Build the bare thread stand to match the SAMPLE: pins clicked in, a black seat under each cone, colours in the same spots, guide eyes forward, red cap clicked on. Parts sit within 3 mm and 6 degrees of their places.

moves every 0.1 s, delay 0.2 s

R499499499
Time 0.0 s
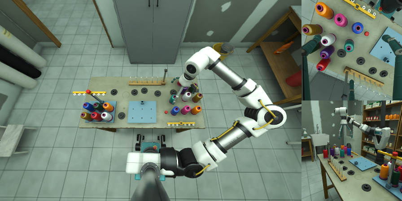C569 R551668332500600500400500504175t500404700i583548700m417548700e619610277

hold
R499500499e502500499
Re502497498
Re502493498
Re502491497
R499500499e502488497
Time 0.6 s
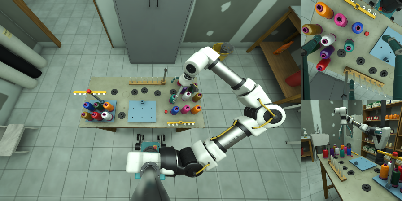C569 R551670334500600500400500504175t500404700i583548700m417548700e619611279

Re501486497
Re501484496
Re501485497
Re502485497
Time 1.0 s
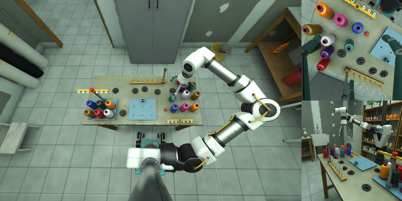C569 R552678342500600500400500504175t500404700i583548700m417548700e619613285

Re502484498
R499498499e502484498
Re502486498
Re502489498
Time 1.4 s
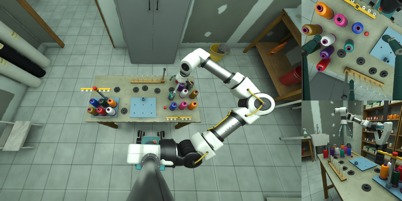C569 R552687350500600500400500504175t500404700i583548700m417548700e620616292

R498498499
Re502495498
hold
R499498499
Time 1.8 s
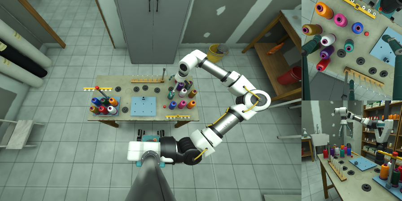C569 R552692353500600500400500504175t500404700i583548700m417548700e620617296

hold
hold
hold
hold
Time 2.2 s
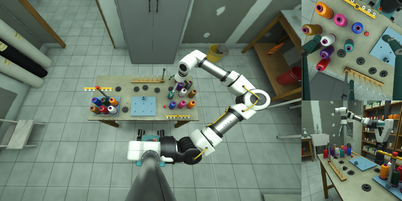C569 R552693353500600500400500504175t500404700i583548700m417548700e620617296

B501503504
B502514517
B504528535
B505540549
B506544554
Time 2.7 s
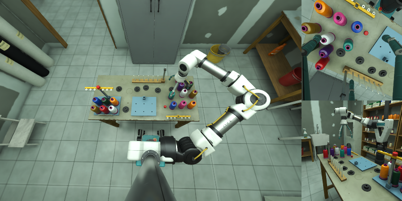C569 R550693354499600500400499504175t500404700i583548700m417548700e611617300

B506539549
B505527535
B502510517
hold
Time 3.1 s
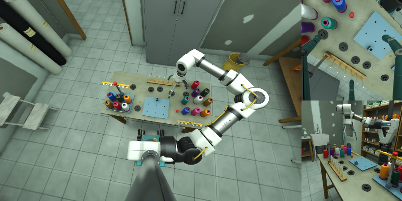C569 R553692353501600499400501504175t500404700i583548700m417548700e622617296

hold
hold
hold
hold
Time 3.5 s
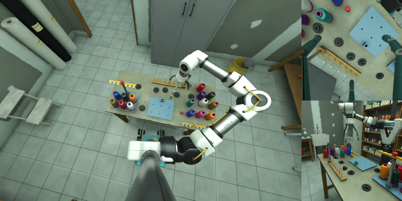C569 R554693353500600500400500504175t500404700i583548700m417548700e622618295

hold
hold
hold
hold
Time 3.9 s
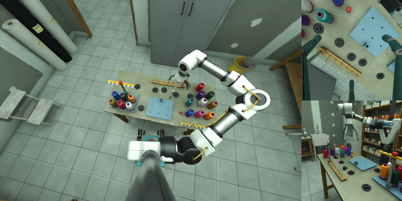C569 R552692353500600500400500504175t500404700i583548700m417548700e619617296

hold
R495501504500497500500t500505500i495497500m505497500 B500500500
R489503511500494500500t500511500i491495500m509495500
R480507523500489500500t500512500i490494500m510494500
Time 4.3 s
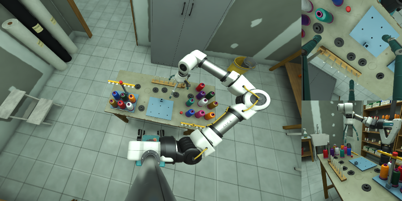C569 R552693354500600500400500504175t500405700i582547700m418547700e619617296

R474510532500484500500t500511500i491495500m510495500
R468513541501480500500t500511500i490495500m510495500
R464515546501477500500t500511500i490495500m509495500
R462517549501476500500t500511500i491494500m509494500
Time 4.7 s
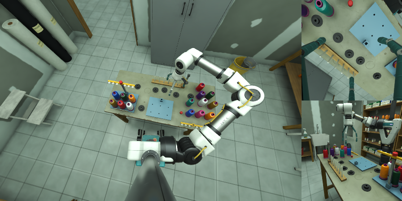C569 R546695362500600499400500490150t500419700i570541700m430541700e611618306

R462517550501476500500t500511500i491494500m509494500
R462517550501476500500t500511500i491494500m509494500
R462517549501476500500t500511500i490495500m510495500
R462517549501475500500t500511500i490495500m510495500
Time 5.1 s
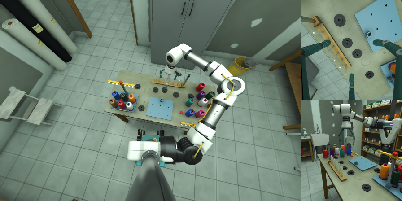C569 R534701379500600499407500463121t500434700i558533700m442533700e596623319

R462517549502476500500t500511500i490494500m510494500
R463517547502477500500t500512500i490494500m510494500
R466518543502479500500t500512500i490494500m510494500
R474522533502483500500t500512500i490494500m510494500
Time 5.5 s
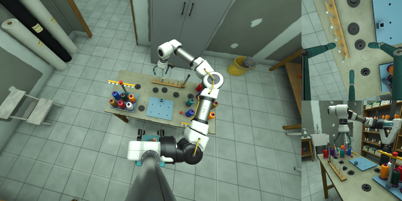C569 R522707396500600499422499438093t500448700i546526700m454527700e577630330

R482525522501488500500t500512500i490494500m510494500
R491522512t500512500i489494500m511494500
R496517505t500513500i489494500m511494500
Rt500513500i489494500m511494500
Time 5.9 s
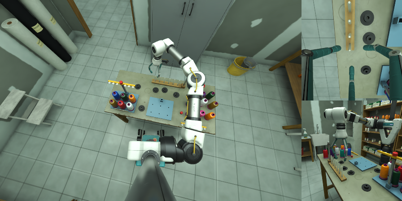C569 R514715407500600499435499424063t500464700i533519700m467519700e564638334

R499504499t500512500i489494500m511494500
R499500499501500500500t500506500i490494500m510494500
Rt500504500i495497500m505497500
Rt500504499i497498499m503498499
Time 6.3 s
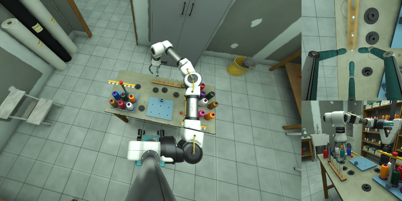C569 R514719408500600500436500423028t500481700i518511700m482511700e564639334

Rt500501500i499499500m501499500
hold
hold
R498498497
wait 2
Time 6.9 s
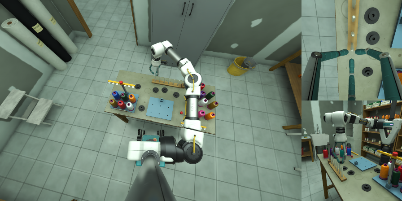C569 R513719408500600500436500423022t500482700i515509700m485509700e564639334

R499498498
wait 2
R499504499
R499512499
R499524499
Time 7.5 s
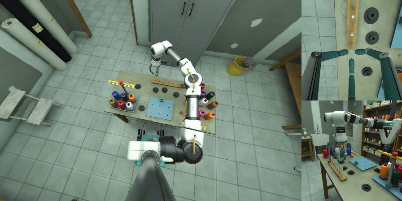C569 R513719408500600500436500423022t500482700i515509700m485509700e564639334

R499533499
R499540499
R499542499e495521502
R499538499
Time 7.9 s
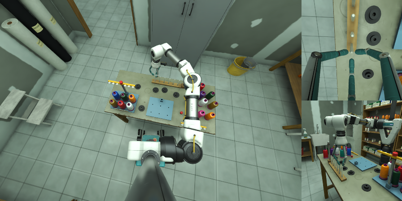C569 R513727408500600500436500423022t500482700i515509700m485509700e564644335

R499531499
R499522498
R499515499t500503500i497498500m503498500
R499507499t500506500i495497500m505497500
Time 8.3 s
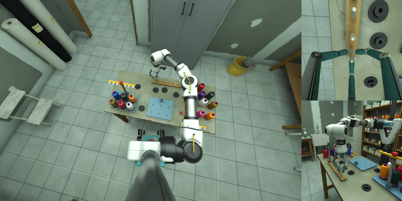C569 R513740408500600500436500423022t500482700i515509700m485509700e563650336

R499503499i495497500m505497500
Rt500506500i495497500m505497500
Rt500506500i495497500m505497500
Rt500501500i499500500m505497500
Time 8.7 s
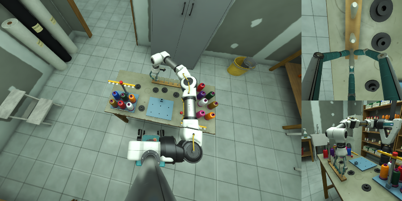C569 R513743408500600500436500423012t500488700i511506700m490506700e563651336

Rt500504498i495497498m504498498
Rt500508496i489493495m510495495
Rt500511496i486492494m511494495
R499496499m511494495
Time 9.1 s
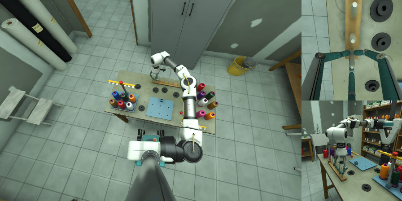C569 R513743408500600500436500423009t500489700i510506700m492505700e563651336

R499489499t500509497
R499482494
R498478485i488491495
R496480471
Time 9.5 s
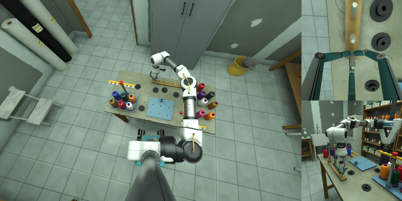C569 R513742408500600500436500423007t500490699i509507700m493504699e563650335

R493485455
R491490443
R490493436i488490494m510496496
R490495433t500510497i487488494m512495496
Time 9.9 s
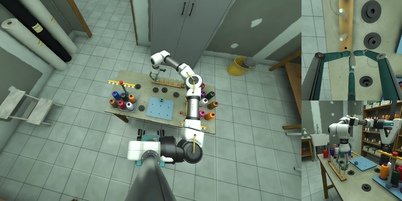C569 R512736398500600501436501423007t500490699i509506700m493504699e573642333

R490495432t500511496i485487493m513494495
R490496432t500513496i483487492m514493494
R490495432i483487492e517486492
R490496432i484487492
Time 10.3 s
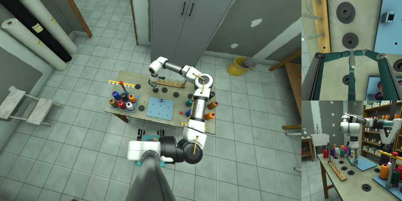C569 R508735376500600501436501423007t500490699i510506700m493504699e582636330

R490495432t500511496i485488493m512494495
R490496432t500510496i487489494m511495496
R490495433i488489494m510496496e503489496
R490496435t500509497m509497497e501487497
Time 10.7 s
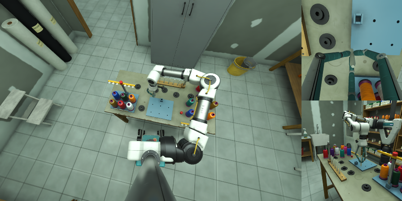C569 R505733353500600501436501423006t500490699i510506700m493504699e585631327

R491496439
R491498446i487489494m509496497
R493501455
R495504467
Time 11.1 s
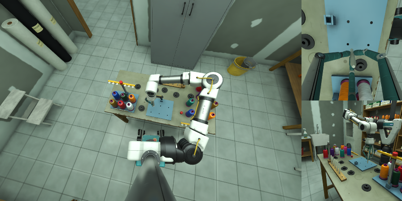C569 R502732331500600501436501423007t500490699i510506700m494504699e583627327

R497506479
R497506488499499500500
hold
hold
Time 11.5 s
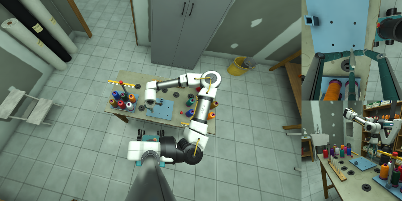C569 R500734321500600500436500423007t500490699i510505700m494504699e581627328

hold
Ri486489493m508496497
hold
hold
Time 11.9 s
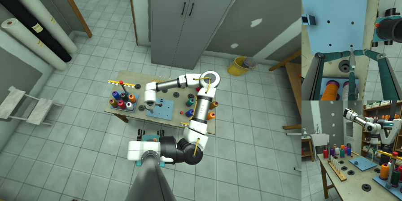C569 R500734320500600500436500423007t500490699i510506700m494504699e581627328

hold
R499500500
hold
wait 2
R500505500499500500500t501509497i486490494m507496497
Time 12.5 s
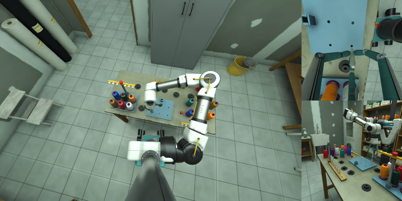C569 R500734320500600500436500423007t500490699i510505700m493504699e581627328

R501510500
R502515500498500499500
R502516500t501509497i486489493
R501514499499500499500
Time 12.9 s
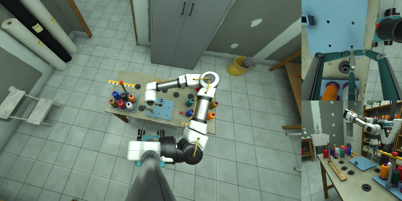C569 R500737320500600498436499423007t500490699i510506700m493504699e581629328

R500511499
R499506499
Rt501509497i488489494
Rt501510497i486489494m509496497
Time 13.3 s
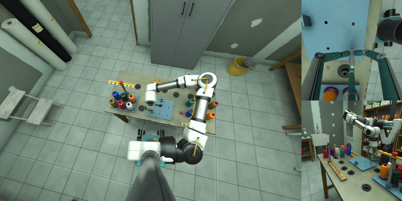C569 R501741320501600497436498423007t500490699i510506699m493504699e581632329

Rt501512496i484487493m510495496
Rt501513495i483486492m512494495
Rt501513495
R499502499t501516494i478483489m516491493
R499506499t501516494m517491492
R499509499t501516494m517491493
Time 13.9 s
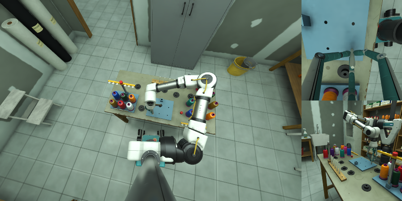C569 R501742321501600497436498423006t500491699i510506699m494504699e580632330

R499510499t501516494
R499510500
hold
hold
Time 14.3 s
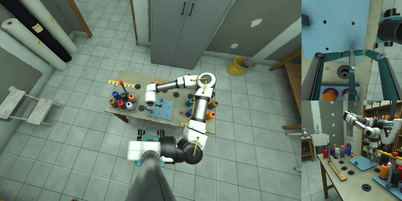C569 R501744321501600497436498423006t500491699i510506699m494504698e580634330

R500505499
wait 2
R500500499e502496499
R500496499t501515495m515491494e501496498
Rt501515495e503497499
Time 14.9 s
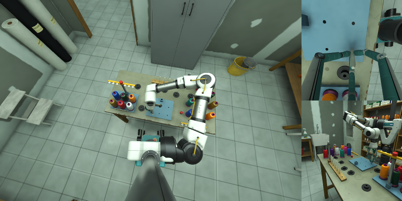C569 R501744321501600497436498423006t500491699i510506699m494504698e580634330

R499497499t501515494
Rt501511496i484487492m509496496
Rt501513495i482485491m512494495
Rt501515494i479484489m514493494
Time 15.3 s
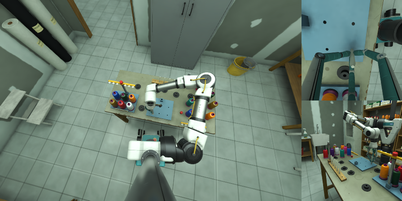C569 R501745321501600497436498423006t500491699i510505700m494504699e580634331

Rt501516494i476482487m516492493
R499498499t501508498i488491495m508496497
R499500499t500499500i500500501m499500500
Ri501500500m499501500
Rt500498500i501501500m498501500
R499495499t500498500i502501499m498501500
R499489499t500497500m498501500
R499477499t500495500i504502499m494503500
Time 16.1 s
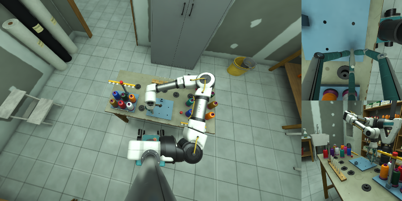C569 R501745321501600497436498423012t500488699i512507700m491505699e580634331

R499466499i503501500
R499459500i502501500
R499457499m498501500
R501462505
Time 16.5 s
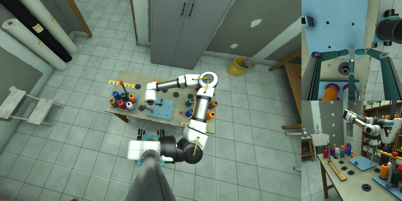C569 R501733322501600498436499423021t500483699i515508699m486508699e582629329

R504471515
R508480530
R512489544501500500500e517500493
R515494554e517503494
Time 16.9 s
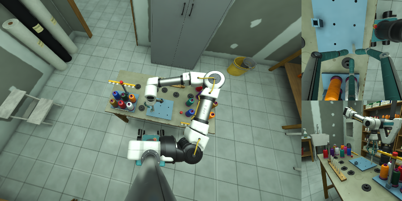C569 R502725326501600498436499423022t500483699i515509699m485508699e586625326

R516497559
R517497562501500500500
R517498563
R517497563502500500500
